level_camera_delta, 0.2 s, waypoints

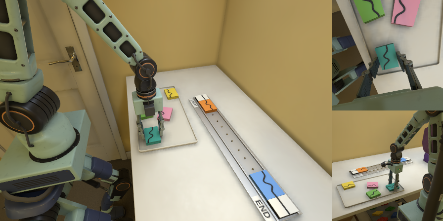R -76 493 463, 0 100 0, 98 0 22, 57. Base. Camera 526, -2 64 77, 100 4 0

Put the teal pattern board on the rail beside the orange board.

R500487500500500500490 B500500500
